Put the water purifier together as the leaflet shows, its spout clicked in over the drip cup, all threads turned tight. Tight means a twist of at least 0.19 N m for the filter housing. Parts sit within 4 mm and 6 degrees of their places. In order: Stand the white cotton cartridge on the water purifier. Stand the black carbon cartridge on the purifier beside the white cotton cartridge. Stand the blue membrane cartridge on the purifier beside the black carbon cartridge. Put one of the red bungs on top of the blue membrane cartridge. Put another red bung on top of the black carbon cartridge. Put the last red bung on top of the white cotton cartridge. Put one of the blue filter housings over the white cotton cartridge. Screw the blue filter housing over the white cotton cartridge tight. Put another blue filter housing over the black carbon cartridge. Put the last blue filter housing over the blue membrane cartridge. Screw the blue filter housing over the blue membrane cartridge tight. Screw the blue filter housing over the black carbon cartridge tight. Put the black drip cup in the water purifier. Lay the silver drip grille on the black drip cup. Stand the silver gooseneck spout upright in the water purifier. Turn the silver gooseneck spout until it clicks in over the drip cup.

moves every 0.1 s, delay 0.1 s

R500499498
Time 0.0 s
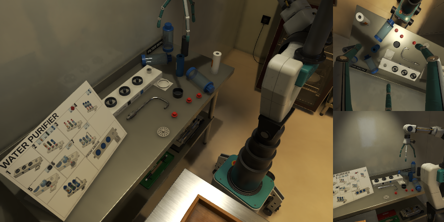C548 R512635496500600500433500426175t500404700i583548700m417548700e596578528

R500497498e498504502
R501491498e496509505
R501484498e494509506
R501477498e494504505
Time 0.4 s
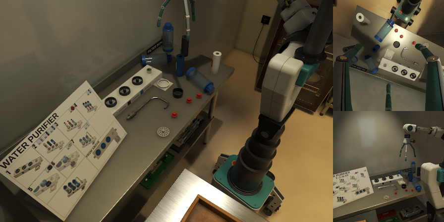C548 R512633495500600500433500426175t500404700i583548700m417548700e596579529

R501471498e494497502
R500466498501500500500e493493500
R500466498e494490498
R499472498e495490499
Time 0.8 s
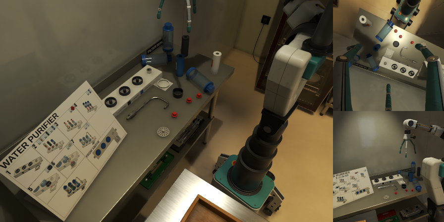C548 R513623495500600500433500426175t500404700i583548700m417548700e593578529

R500474498e497488499
R500476499e498487500
R500473499e498485499
R500476499e497486500
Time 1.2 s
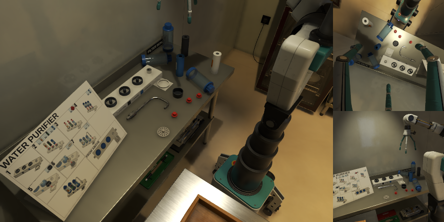C548 R513614495500600500433500426175t500404700i583548700m417548700e592574528

R499474498e497486499
R499476498e497487500
R500474498500500500500e496486500
R500473498e496486500
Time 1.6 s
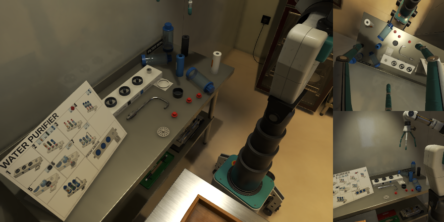C548 R512605496500600500433500426175t500404700i583548700m417548700e590568528

R500473498e496486500
R500477499e496488501
R500483498e498490501
R500490498
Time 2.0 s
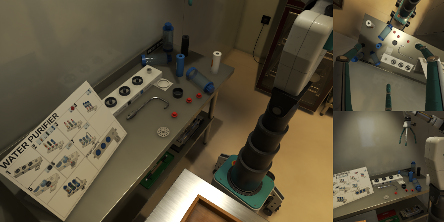C548 R512596496500600500433500426175t500404700i583548700m417548700e589563528

hold
hold
R504494500t500501500i499499500m501499500e504495502
R509492503t500507500i494497500m506497500e512490505
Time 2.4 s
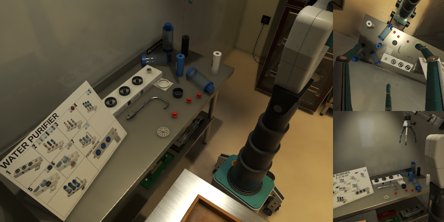C548 R512595496500600500433500426175t500404700i583548700m417548700e588561528

R519499509t500512500i490494500m510494500e526487512
R529511515t500511500i490495500m510495500e541486518
R539525520t500511500i491495500m509495500e557483522
R546536524t500511500i491495500m509495500e564489523
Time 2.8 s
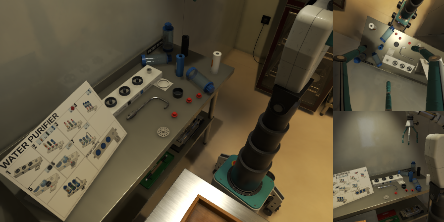C548 R519596500500600500433500426152t500417700i572542700m428542700e596557531

R550544525t500511500i491494500m509494500e564504523
R550548525t500511500i491494500m509494500
R547550525t500511500i491494500m509494500
R546551524t500511500i490495500m510495500
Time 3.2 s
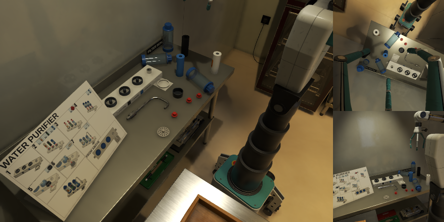C548 R536612509500600500433500426124t500432700i560534700m440534700e618557539

R544553522t500511500i490495500m510495500
R542555520t500511500i490495500m510495500
R539558519t500511500i490494500m510494500e550532505
R535560518t500512500i490494500m510494500e546531502
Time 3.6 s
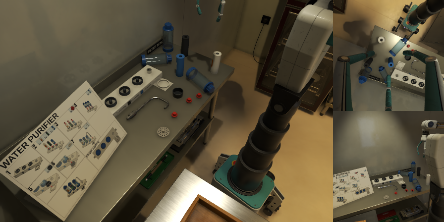C548 R552632518500600500433500426094t500447700i547527700m453527700e636569545

R531564515t500511500i490494500m510494500e540533500
R527566513t500505499i494497499m506497499
R521569510t500518496i477487495m523487495
R516568508t500502500i498498500m502498500
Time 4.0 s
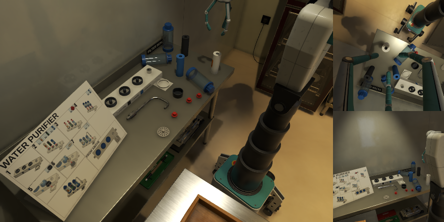C548 R562655524500600500433500426068t500460699i535521699m465521699e650580545

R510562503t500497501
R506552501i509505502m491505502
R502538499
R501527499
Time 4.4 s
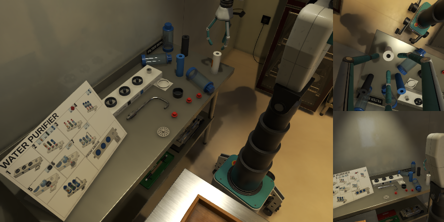C548 R566676526500600500433500426065t500461699i534519699m466519699e655590544

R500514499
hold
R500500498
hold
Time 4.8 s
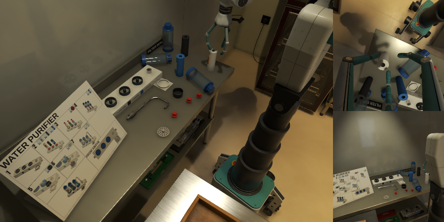C548 R566682526500600500433500426065t500461699i534519699m466519699e654594544

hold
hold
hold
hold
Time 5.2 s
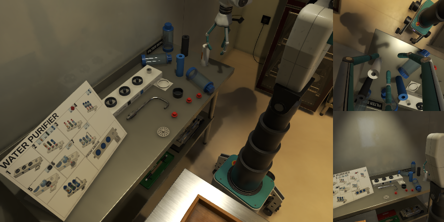C548 R566682526500600500433500426065t500461699i534519699m466519699e654594544

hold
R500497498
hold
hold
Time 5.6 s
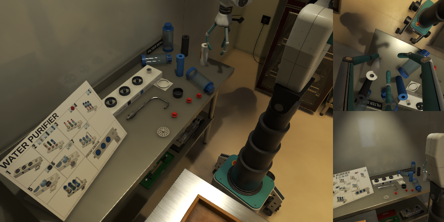C548 R566681526500600500433500426065t500461699i534519699m466519699e654594544

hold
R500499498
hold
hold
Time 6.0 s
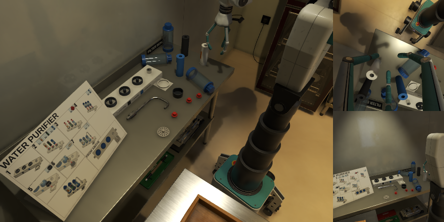C548 R566681526500600500433500426065t500461699i534519699m466519699e655594544

hold
R499490500
R497481503
R489472514
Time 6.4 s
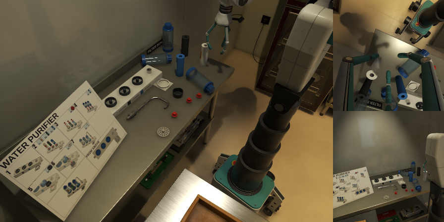C548 R566680526500600500433500426065t500461699i534519699m466519699e654593544

R481471526e489486503
R472478539e480487504
R467491546
R472508539
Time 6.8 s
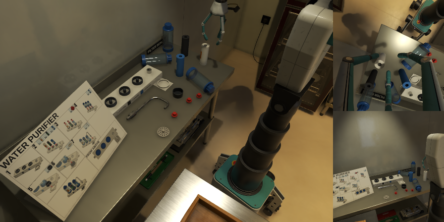C548 R559672536500600500433500426065t500461699i534519699m466519699e651589545

R480521527
R491526513
R497523504
R499514500
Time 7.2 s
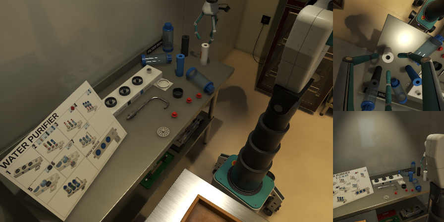C548 R552679546500600499433500426065t500461699i534519699m466519699e643591545

hold
hold
R500499498
hold
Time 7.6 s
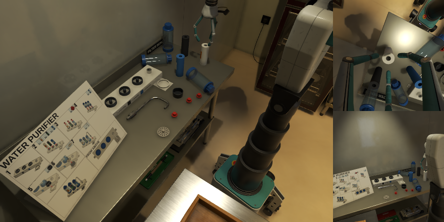C548 R552681546500600500433500426065t500461699i534519699m466519699e642593545

hold
hold
R501505498
R501512498
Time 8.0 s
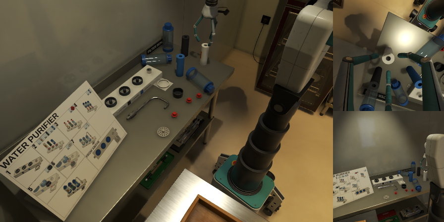C548 R552681546500600500433500426065t500461699i534519699m466519699e642593545

R502521499
R501526499
R500526499
R500521498
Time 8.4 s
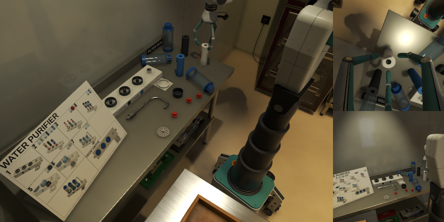C548 R552689546500600500433500426065t500461699i534519699m466519699e642596545

R500512498
R500505498
hold
hold
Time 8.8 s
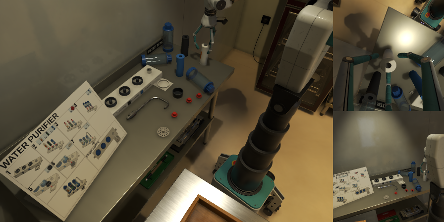C548 R552694546500600500433500426065t500461699i534519699m466519699e641599544

hold
Rt500505500i495497500m505497500
Rt500511500i490495500m510495500
Rt500512500i490494500m510494500
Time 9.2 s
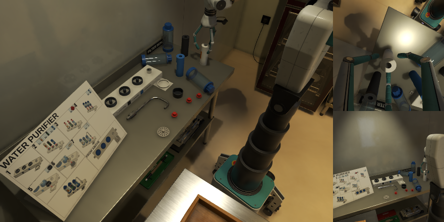C548 R552694546500600500433500426059t500464699i531518699m469518699e641599544

Rt500511500i490495500m510495500
Rt500504499i495497499m505497499
Rt500508498i489494497m511493497
Rt500513496i483490494m518489494
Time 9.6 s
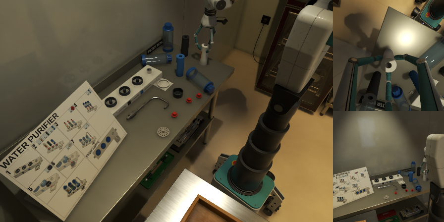C548 R552694546500600500433500426040t500473699i523513699m477514700e641599544

Rm517490494
R500493499i485491495
R500484499
R500469499e503484502
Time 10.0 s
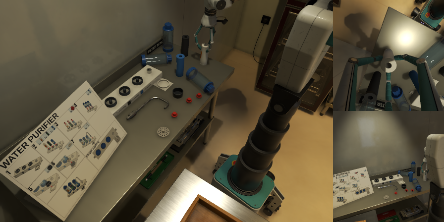C548 R552693546500600500433500426038t500475699i522513699m478513699e641599544

R500455498
R500442498
R500434498
R500431498
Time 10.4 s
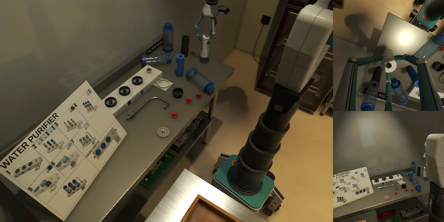C548 R552677546500600500433500426038t500475699i522513699m478513699e643592545

R500433498
R501444498
R501459499e502482501
R501475499
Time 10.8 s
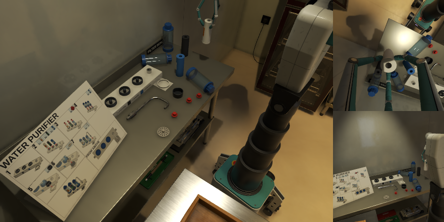C548 R552656546500600500433500426038t500475699i522513699m478513699e644584545

R500487499
hold
hold
hold
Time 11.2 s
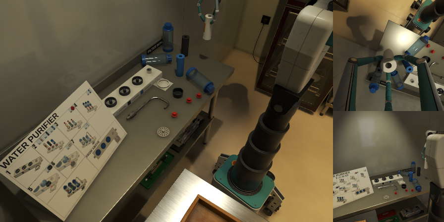C548 R552651546500600500433500426038t500475699i522513699m478513699e644581545

B501502504
B504506517
B508513534
B511520549
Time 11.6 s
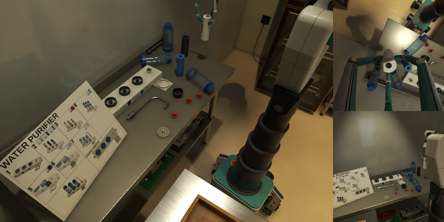C548 R547651544499600500435499424038t500475699i522513699m478513699e640581546

B514525560
B515527566
B515527566
B514524561
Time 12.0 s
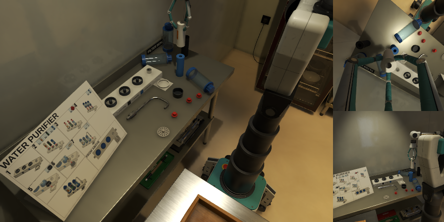C548 R511651525500600500450500414038t500475699i522513699m478513699e605580545

B512519550
B508512535
B503505517
hold
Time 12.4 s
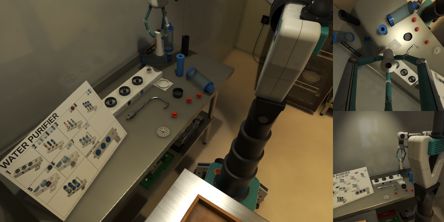C548 R488651508501600500462501408038t500475699i522513699m478513699e576581540

hold
hold
hold
hold
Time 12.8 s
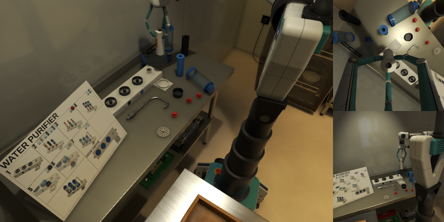C548 R489651510500600500462500408038t500475699i522513699m478513699e576581540

hold
hold
hold
hold
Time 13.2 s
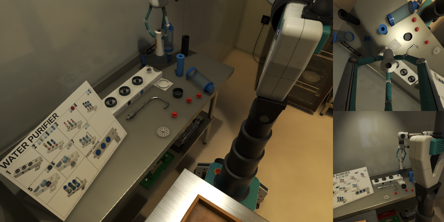C548 R489651509500600500462500408038t500475699i522513699m478513699e575581539

hold
R497492494
R490486488
R476484476
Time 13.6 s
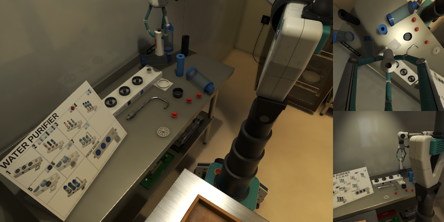C548 R488650508500600500462500408038t500475699i522513699m478513699e575581539

R463488464
R452496453
R447502447e442498470
R445507445
